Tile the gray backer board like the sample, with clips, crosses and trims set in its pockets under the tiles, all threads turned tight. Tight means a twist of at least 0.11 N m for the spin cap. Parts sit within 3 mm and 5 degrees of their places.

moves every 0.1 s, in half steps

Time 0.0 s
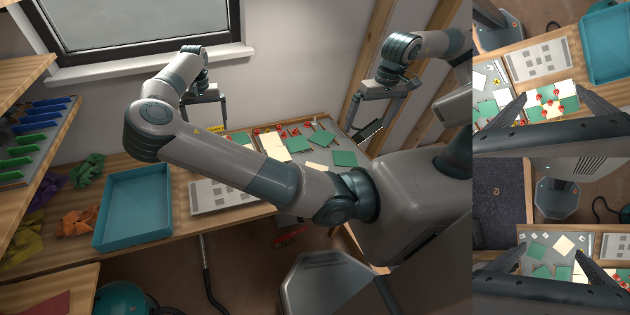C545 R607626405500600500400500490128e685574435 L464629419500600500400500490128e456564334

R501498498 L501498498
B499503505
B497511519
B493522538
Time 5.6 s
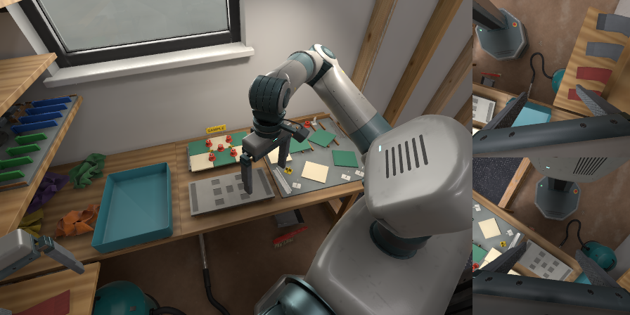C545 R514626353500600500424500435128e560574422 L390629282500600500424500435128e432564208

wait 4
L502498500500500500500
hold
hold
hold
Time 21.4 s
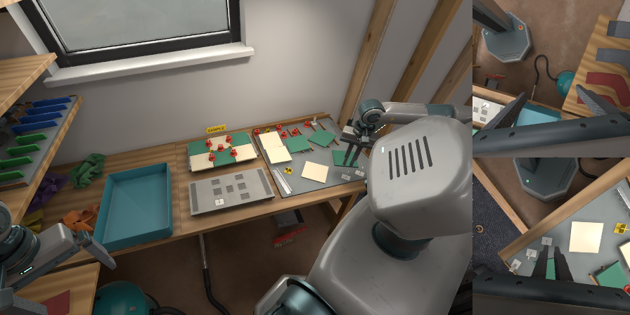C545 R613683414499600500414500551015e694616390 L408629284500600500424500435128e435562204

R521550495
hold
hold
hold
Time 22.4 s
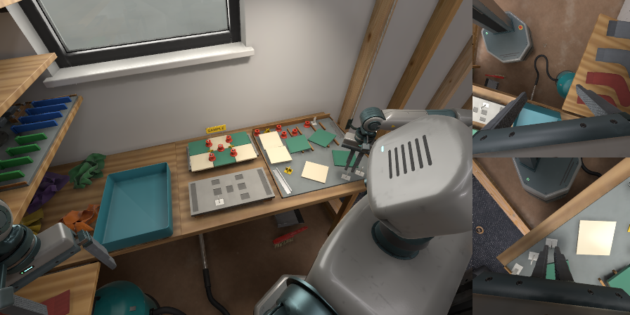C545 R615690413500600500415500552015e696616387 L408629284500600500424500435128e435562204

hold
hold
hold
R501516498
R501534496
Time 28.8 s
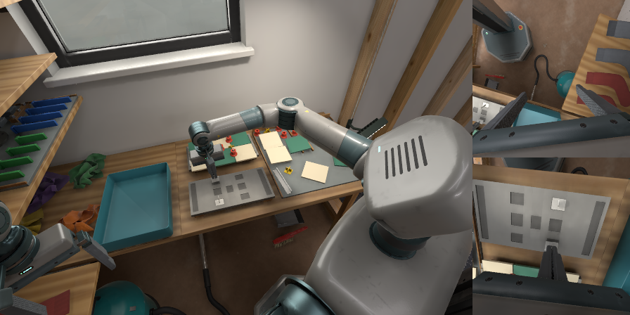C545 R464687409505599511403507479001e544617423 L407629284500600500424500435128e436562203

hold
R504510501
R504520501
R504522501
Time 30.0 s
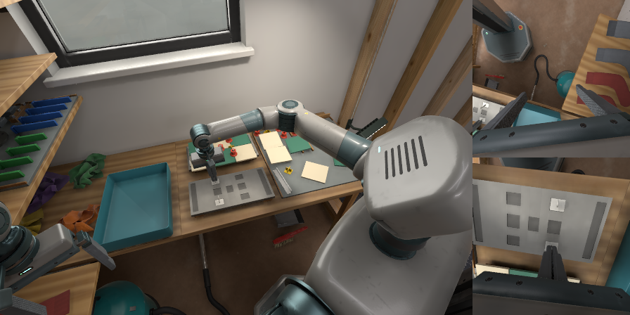C545 R464691408504600506402505479001e544620423 L407629284500600500424500435128e435562203

R505502503483500508500
R505502503489500507500
R505502503
hold
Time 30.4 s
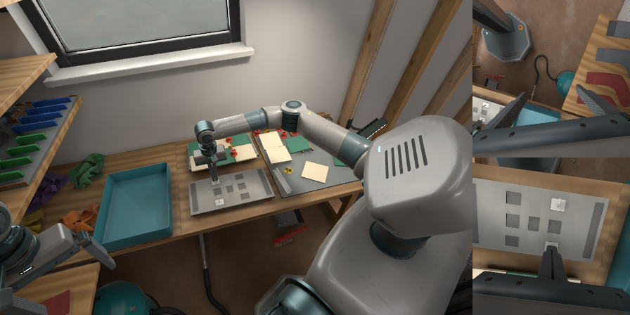C545 R464691409500600500402500478001e548622425 L407629284500600500424500435128e435562203

R504502501
hold
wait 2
R504500501500500500514
hold
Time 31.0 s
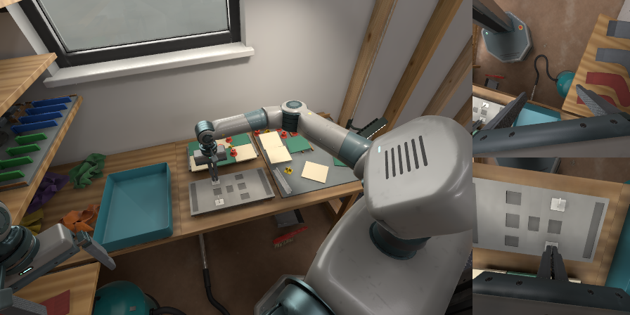C545 R465692409500600500402500478015e548623425 L407629284500600500424500435128e435562203

hold
R502496500
R502480500
R501454498
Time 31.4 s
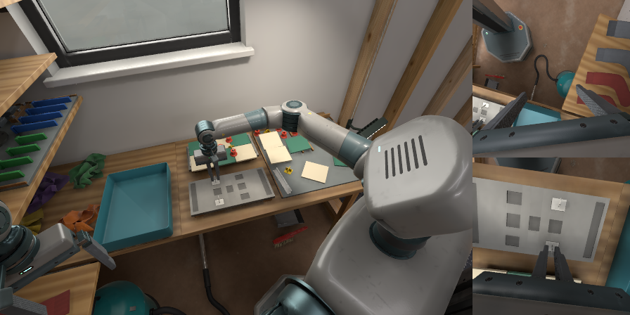C545 R465691409500600500402500478015e548622425 L407629284500600500424500435128e435562203

R510422500500502500500
R525394500500504500500
R556396503500508500500
R594424505500514500500
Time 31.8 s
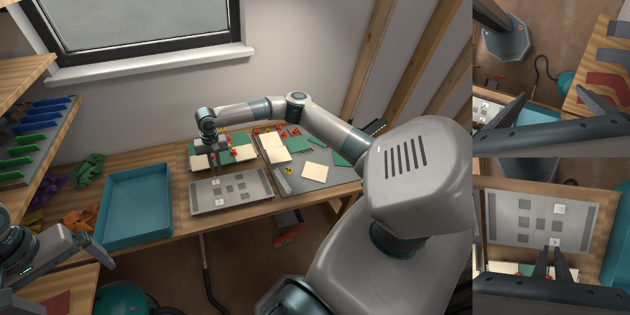C545 R469676409500600501402500481015e551615427 L407629284500600500424500435128e435562203

R627460507500518500500
R646486509498520500500e627492552
R652498508498520500500
R654504507498520499500
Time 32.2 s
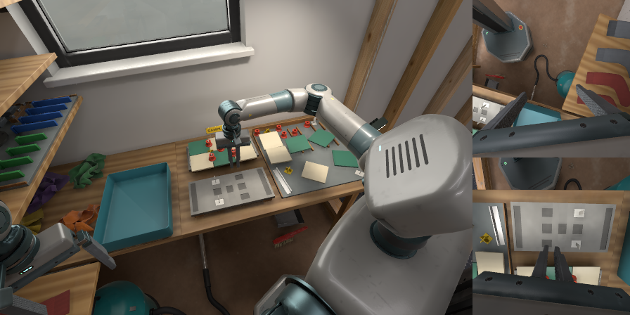C545 R491673410499600501400499492015e570612435 L408629284500600500424500435128e435562203

R653506505498522499500
R654506507500522498500
R656506507500522498500
R656506507500522498500
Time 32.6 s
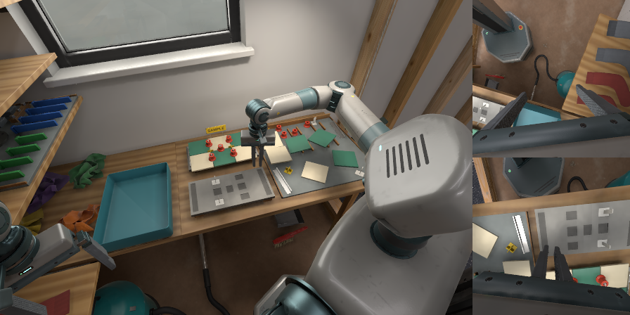C545 R515674412499600501400499504015e592613440 L407629284500600500424500435128e435562203

R656506507498522499500
R654506507498522499500
R654506507498520499500e658504483
R654506507500520498500e658498473
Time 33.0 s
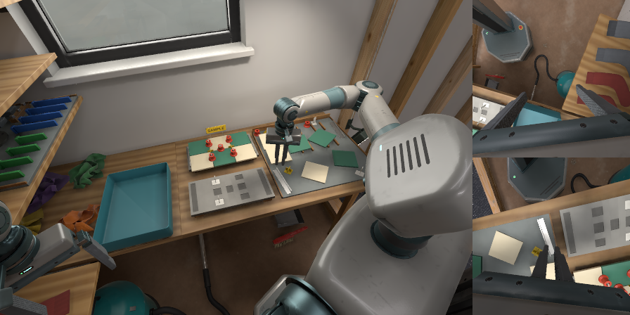C545 R540675413499600500401499515015e617614440 L408629284500600500424500435128e435562203

R654506507500520498500
R654506507500522498500
R652506508500522498500
R652506508500522498500
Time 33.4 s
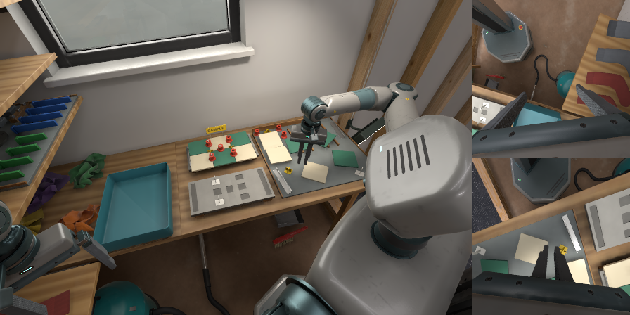C545 R564676414500600500404500527015e644615432 L408629284500600500424500435128e435562204

R651504506500522500500
R651504506500522500500
R651504506500522500500
R651504506500520498500
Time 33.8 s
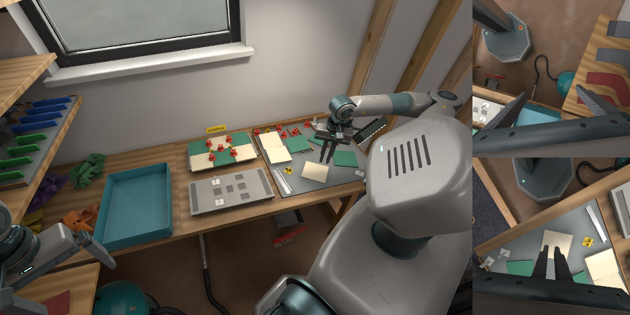C545 R588677416499600500408499539015e671615417 L408629284500600500424500435128e435562204

R652504508500520498500
R651504506500520498500e621498361
R651506506500522498500e608502356
R651506506500522498500e597504352
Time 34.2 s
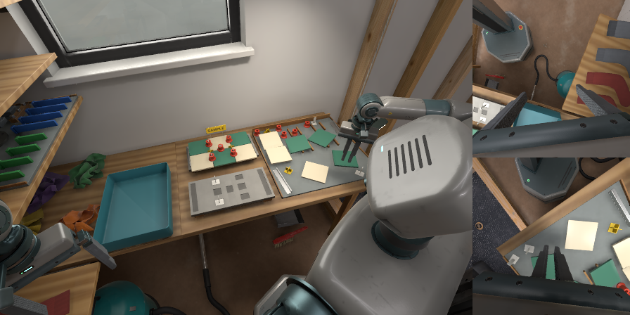C545 R613678417499600500413500549015e692615394 L408629284500600500424500435128e435562204

R641518506500520498500e579504362
R622540504501518498500e559502383
R591558503501512498500
R554562502
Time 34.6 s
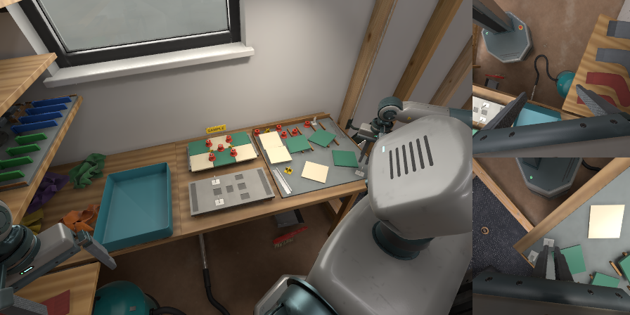C545 R631684418500600500418500557015e702616374 L408629284500600500424500435128e435562204

R525550500
hold
hold
hold
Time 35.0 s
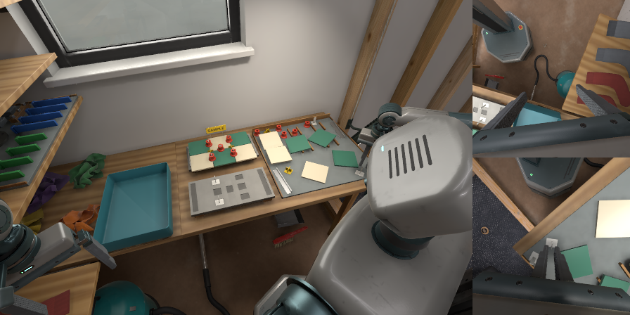C545 R633689418500600500418500557015e703615371 L408629284500600500424500435128e435562204

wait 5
R500500498
hold
hold
R500518500
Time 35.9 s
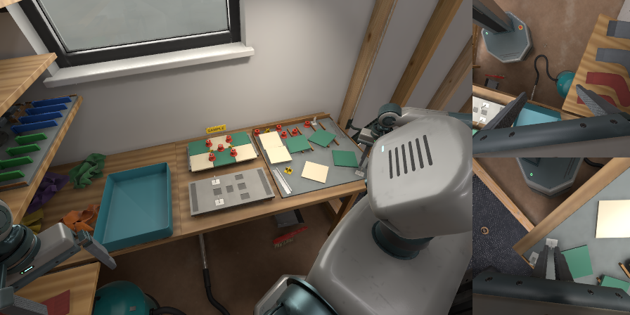C545 R633690418501600500418500557015e703615372 L408629284500600500424500435128e435562204

R500534500
R500546500
R500544500
R500530500e501504504
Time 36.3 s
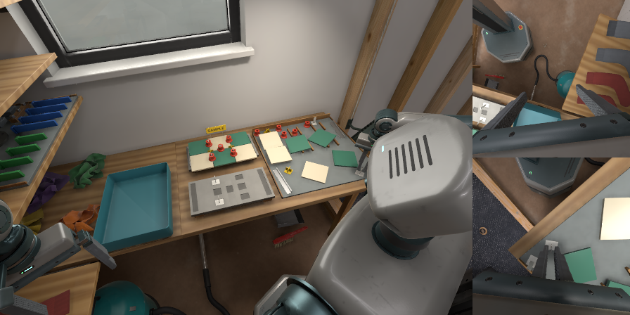C545 R633696418501600500418500557015e703615373 L408629284500600500424500435128e435562204

R500516500500500502500e502510500
Re501508498
R501500498500500500485
hold
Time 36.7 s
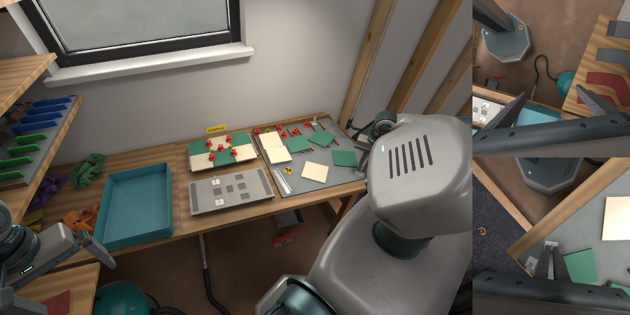C545 R633698418500600500418500557001e703616373 L408629284500600500424500435128e435561204

hold
hold
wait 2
R500470500
R500440500
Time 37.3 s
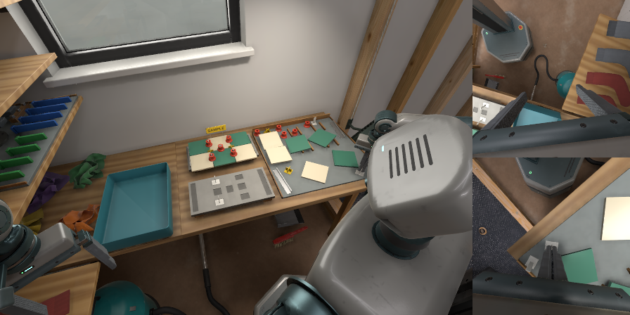C545 R633696418500600500418500557001e703616373 L408629284500600500424500435128e435561204

R498402499
R493382496e500502502
R463384492500504502500
R429402488500510502500
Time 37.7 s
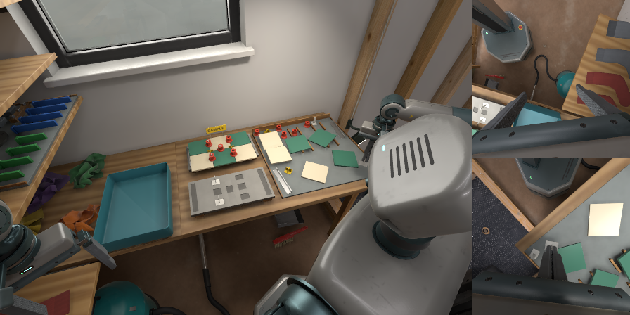C545 R630679418500600501419499558001e703615373 L408629284500600500424500435128e435561204

R396436485500516502500
R373466483500518502500
R360486480501520504500
R355496479501520504500
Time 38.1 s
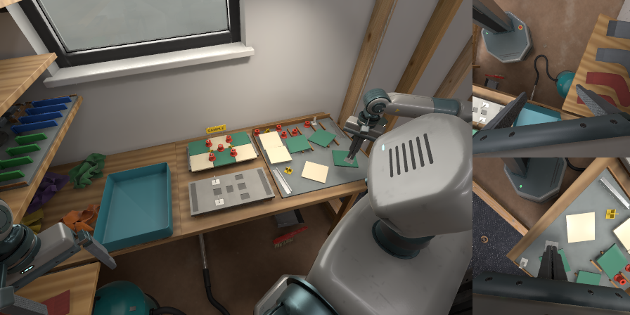C545 R610673416499600501425498566001e694614390 L408629284500600500424500435128e435561204

R355498477499520504500
R355500477499520504500
R355498477499520504500
R355498479501522504500
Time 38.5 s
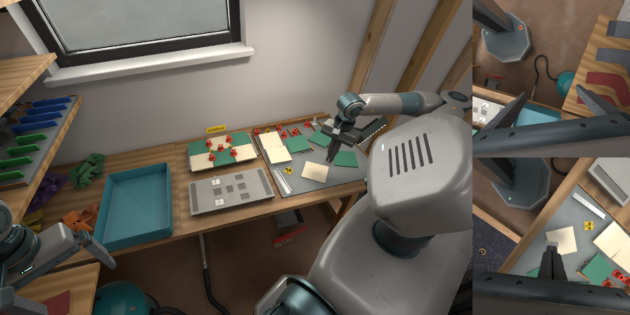C545 R586673412498600501433497574001e675614413 L408629284500600500424500435128e435561204

R355498479501522506500
R355498479501522506500e342498599 Le500500502
R355498477501520506500e337496585
R355498479499520504500e336494573
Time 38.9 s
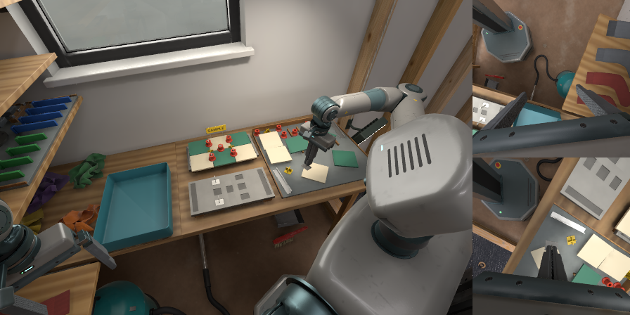C545 R563673409496600502442496581001e650615430 L408629284500600500424500435128e435561204

R355498479499520504500e336498561
R355498479499520504500e337500549
R355498479501520506500e338496536
R357498478501520506500
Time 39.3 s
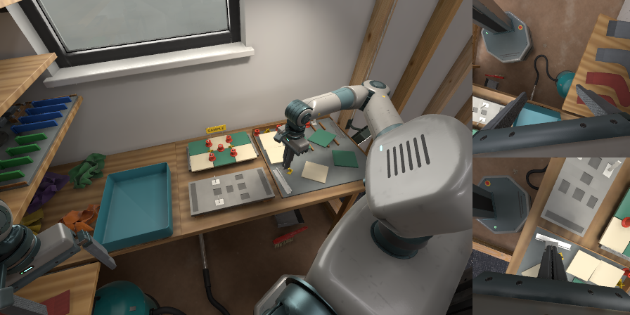C545 R539673406494600503452495587001e623614439 L408629284500600500424500435128e435561204

R357498478501520506500
R358498480501520506500
R358498480501520506500
R357498478499522506500
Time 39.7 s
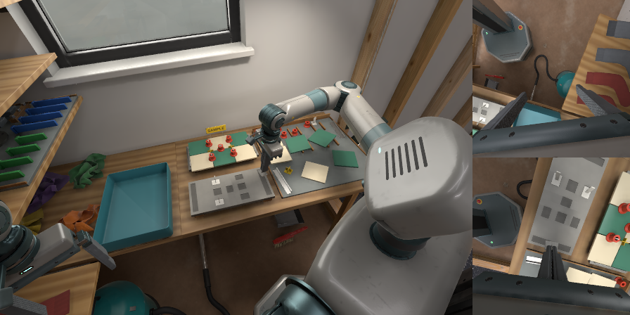C545 R516673403493600504462494592001e598614441 L407629284500600500424500435128e436562204

R355498479499522506500
R356500480499520506500
R358504480501520506500
R366514482501518506500e377506465
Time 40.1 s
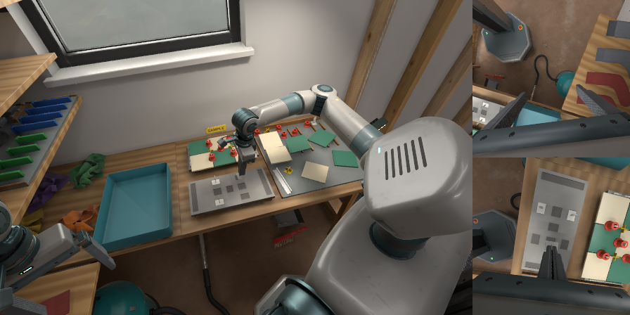C545 R492673399491600504473493596001e576614437 L407629284500600500424500435128e436562204

R398544485501514504500e409518472
R434572491499510504500e448540481
R470584497 Le497502505
R492570502
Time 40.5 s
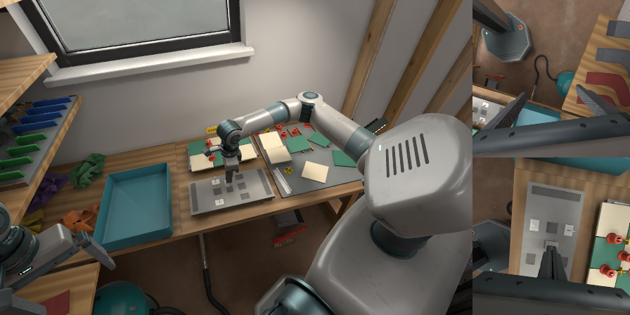C545 R481683398490599504479494598001e564619433 L407629284500600500424500435128e435561203

R500544502500500502500
hold
hold
hold
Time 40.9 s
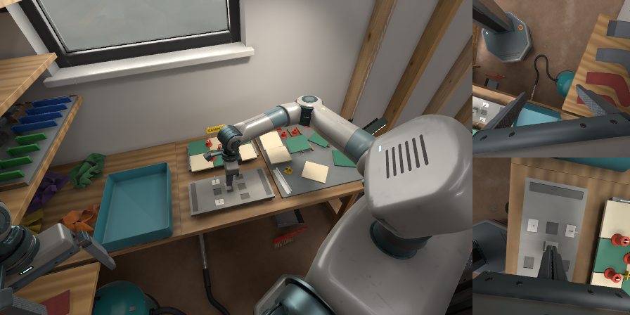C545 R481688398490599505479493598001e564622433 L407629284500600500424500435128e435562203

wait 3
R504498499
R506498499
hold
R504498501
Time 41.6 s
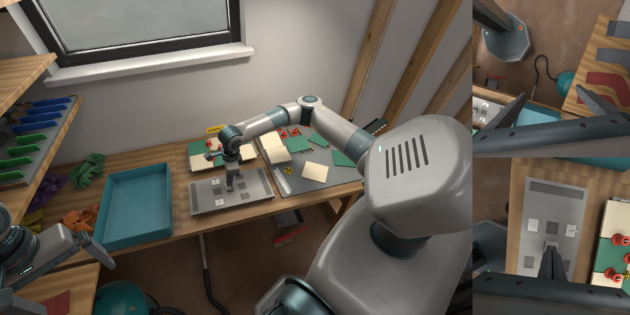C545 R481688398490599505479493598001e564622433 L407629284500600500424500435128e435562203

hold
hold
R504510499
R504518499
R504522499
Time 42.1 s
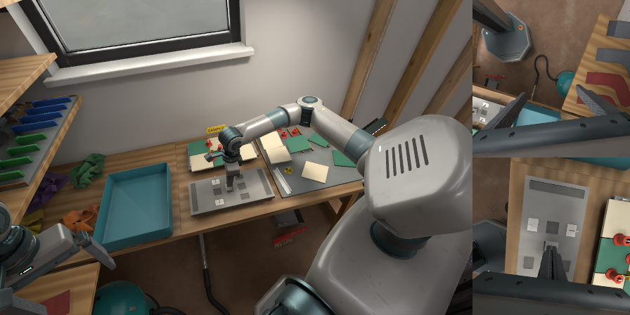C545 R481689398490599505479493598001e564623433 L407629284500600500424500435128e435562203

R504514499
R506506499
R507502496
R509500496
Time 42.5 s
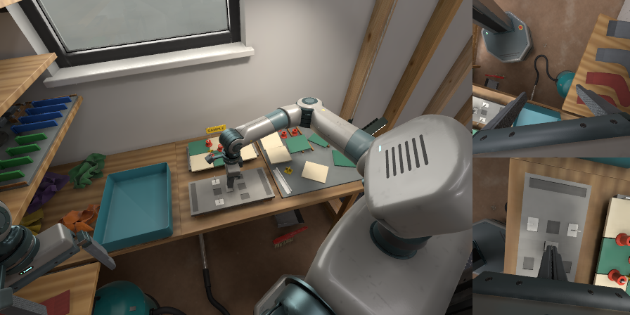C545 R482691398490599505479493598001e564624433 L407629284500600500424500435128e435562203

R509500496
R506500499496500493500
R502502500495500487500
R500502500492500483500
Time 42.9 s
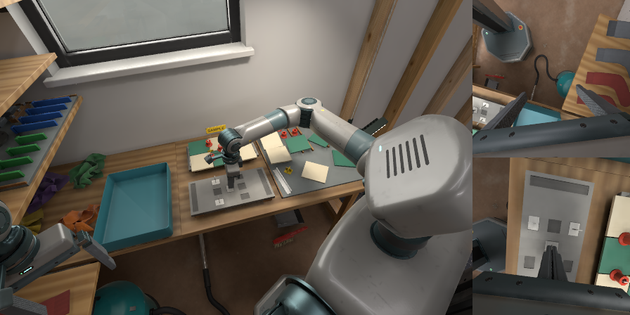C545 R483691397494600503479496598001e564625433 L408629284500600500424500435128e435562203

R500500498492500483500
R500500500
R499502502
hold
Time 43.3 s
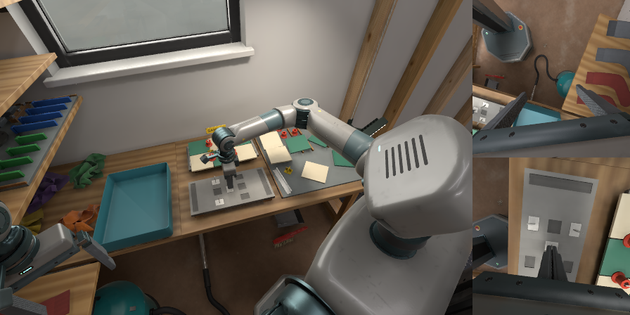C545 R482692397500600500479500598001e560624431 L407629284500600500424500435128e435562203

hold
hold
hold
R502500500500500500514
hold
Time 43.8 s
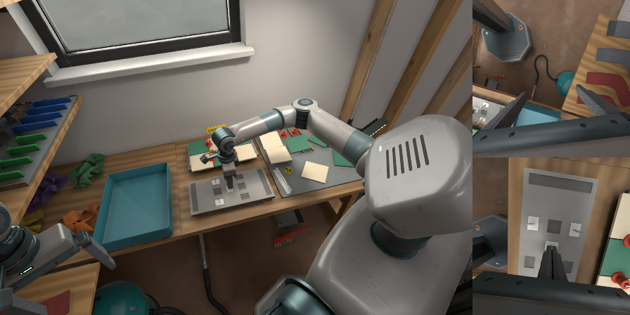C545 R482692398500600500479500598014e560625431 L407629284500600500424500435128e435562203

hold
R502498500
R502482500
R502458500
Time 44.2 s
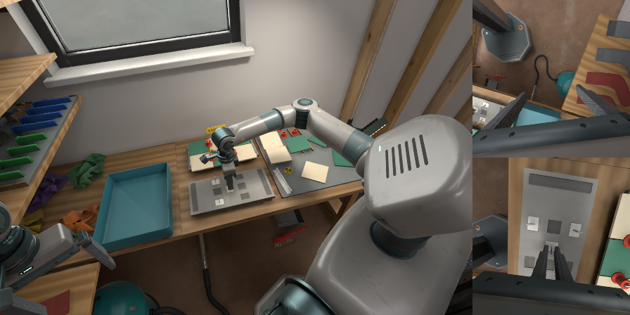C545 R482691398500600500479500598015e560624431 L407629284500600500424500435128e435562203

R508424500500502500500
R519396502500504500500
R546394506500510500500
R585420511500516500500e570450527
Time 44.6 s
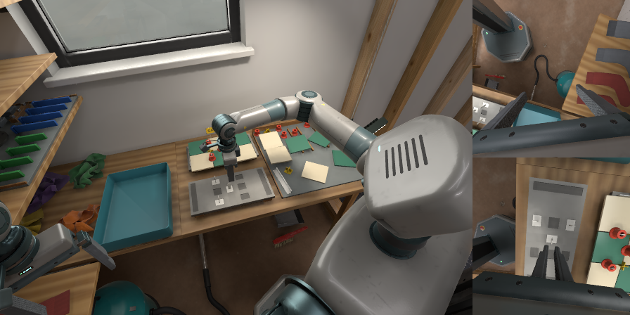C545 R485676398500600500481500598015e561617432 L407629284500600500424500435128e435562203

R617454516500522500500
R636482519500526500500
R644496520500528500500
R647504521500528500500
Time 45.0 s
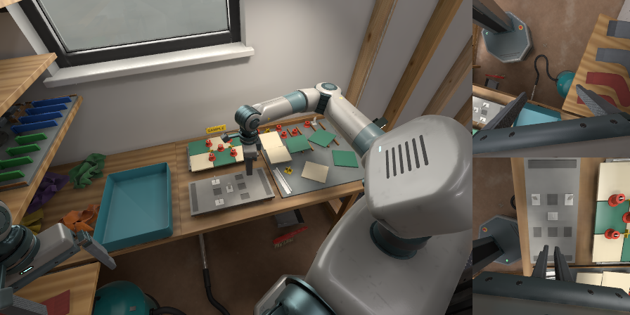C545 R506673401499600500495500600015e579613438 L408629284500600500424500435128e435562203

R646506519500530498500
R646506519500530498500
R646506519500530498500
R646506519500528498500
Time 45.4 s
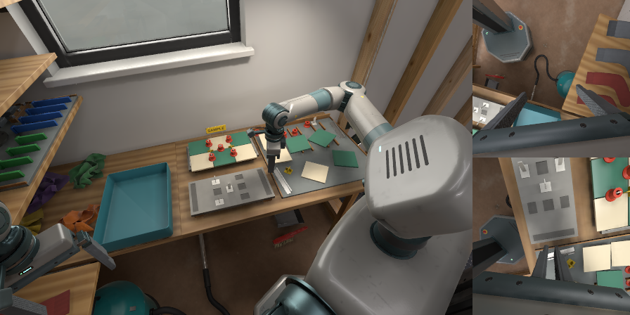C545 R529674404499600501512499599015e603614441 L407629284500600500424500435128e435562203

R646506519498528499500e657500486
R646506519498528499500
R646504519500530498500
R644504520500530498500
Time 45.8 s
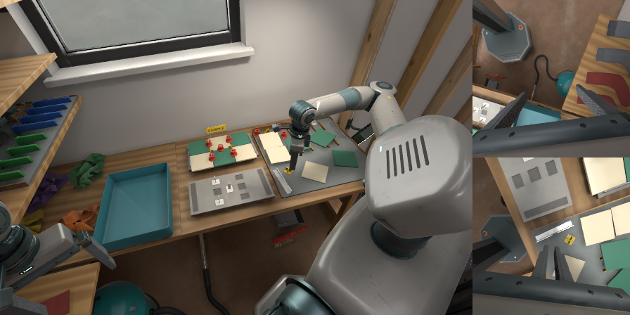C545 R552675408499600500528500596015e629615438 L408629284500600500424500435128e435562203

R644504520500530498500
R644506520500528498500
R644506518500528500500
R644504518500528500500
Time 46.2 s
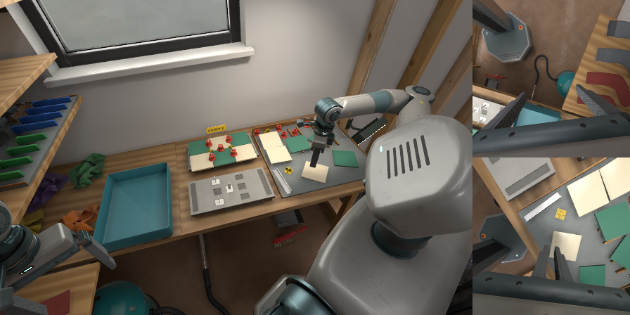C545 R572676411500600500541500591015e656616427 L408629284500600500424500435128e435562204

R644504518500530500500
R644504520500528498500
R644504520500528498500
R644504520500528498500
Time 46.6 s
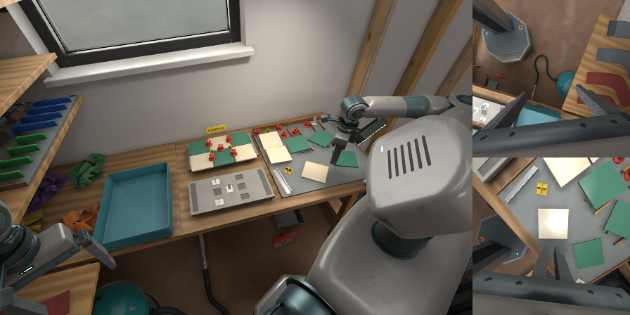C545 R598677414499600500556501583015e680615408 L408629284500600500424500435128e435562204

R644504518501530498500e610496363
R644504518501530498500e595498363
R644504518502530500500e581502362
R644504520500528500500e571502364
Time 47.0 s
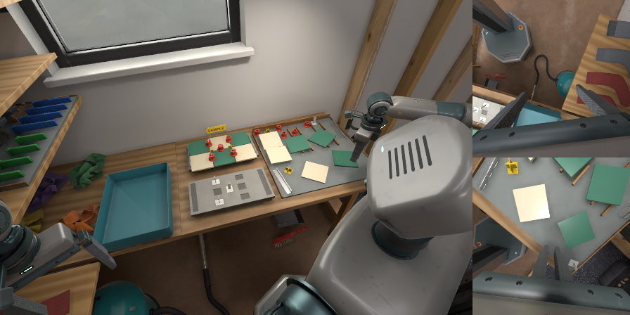C545 R621678418499600500569500572015e697615385 L408629284500600500424500435128e435562204

R644506518500528500500e555500374
R644506518500528498500e545500385
R631518516501526498500e536502399
R612542515501522498500
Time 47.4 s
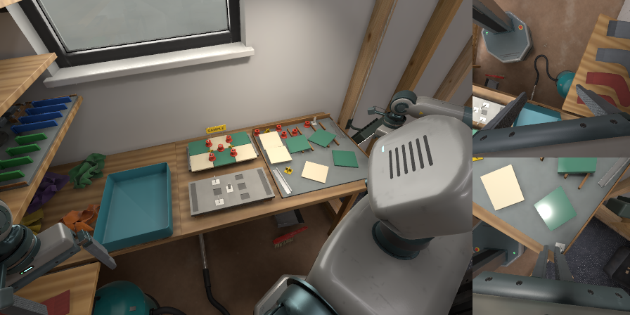C545 R643680421499600500579501561015e705615365 L408629284500600500424500435128e435562204

R580558510501516498500
R548562505
R523546501
R508526498502502500500
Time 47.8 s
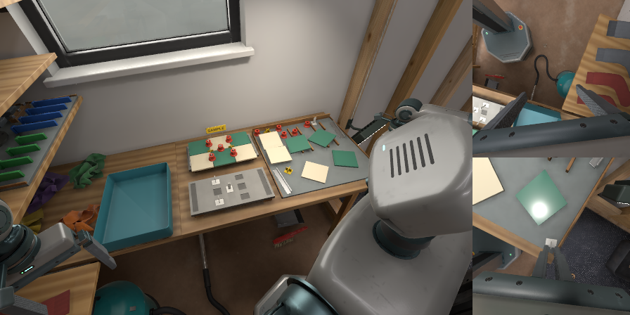C545 R651689422500600500583500556015e707615359 L408629284500600500424500435128e435561204

R501510498
L501498498
R500500498500500500500
hold
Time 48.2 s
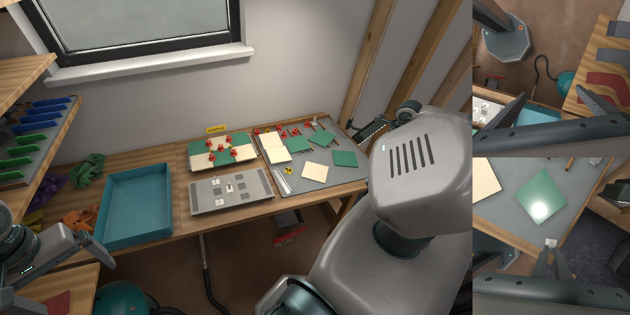C545 R651690422500600500583500556015e707615358 L408629284500600500424500435128e435561204

R500502500
R500516498
R500534498500502500500e501510504
R500544498
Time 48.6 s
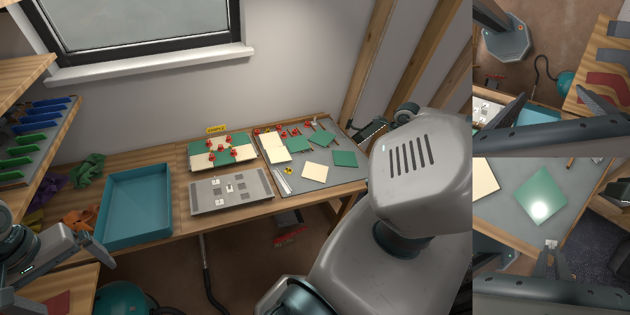C545 R651693422500600500583500556015e707615359 L408629284500600500424500435128e435561204

R501542498
R502528500
R501514498
hold
